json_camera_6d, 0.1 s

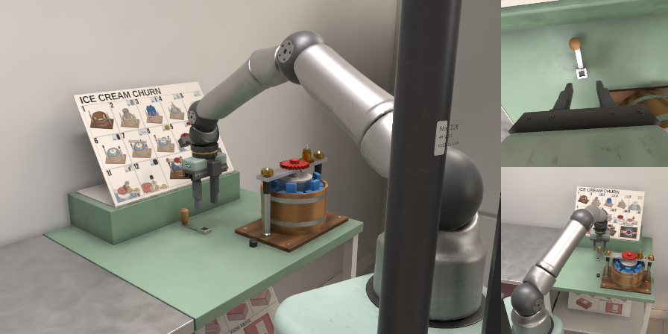R -113 88 1263, 1 96 27, 67 -20 72, 45. Base. Camera 512, -1 -96 -27
{"arm": {"position": [-0.113, 0.088, 1.263], "rotation": [-0.744, -0.171, 0.646, 0.668, -0.204, 0.715], "gripper": 0.045}, "base": [0.000, 0.000, 0.000]}

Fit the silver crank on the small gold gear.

{"arm": {"position": [-0.121, 0.122, 1.270], "rotation": [-0.789, -0.161, 0.593, 0.615, -0.222, 0.757], "gripper": 0.045}, "base": [0.000, 0.000, 0.000]}
